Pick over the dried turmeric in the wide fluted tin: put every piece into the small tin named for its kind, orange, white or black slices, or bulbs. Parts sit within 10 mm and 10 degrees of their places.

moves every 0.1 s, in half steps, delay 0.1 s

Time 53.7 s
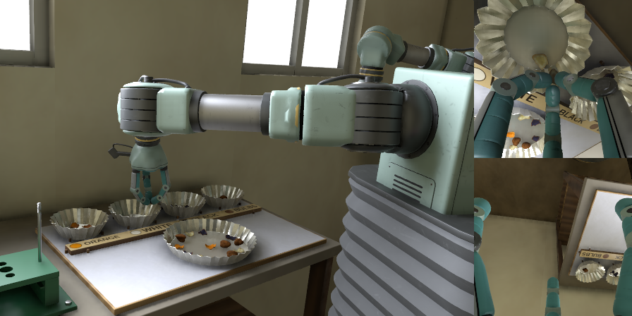C515 R586554547500600499405500468142t500418647i571541647m429541647e654506552 L452602526506599513464490593005t500511645i509495644m491494644e464534450

L482552503
L494534499
L499518497
hold
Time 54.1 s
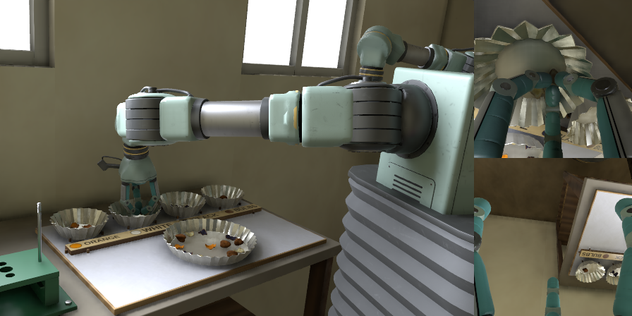C515 R586554547500600499405500468142t500418647i571541647m429541647e655506552 L447610528506599516462487592005t500511645i509495644m491494644e465538453

hold
L499502497
hold
Lm503502499
Lt500499500i500501500m501501500
L499498495t500503500i504498501m497499501
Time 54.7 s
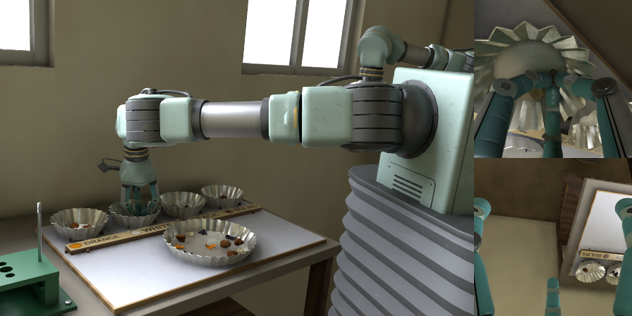C515 R586554547500600499405500468142t500418647i571541647m429541647e655506552 L447611528505599516462487592005t500511645i509495644m491494644e465539453

L499486495t500506501i507496502m494497502
L501472494t500507501
L518452485497500501500t500504501
L541440473495502501500m498499501
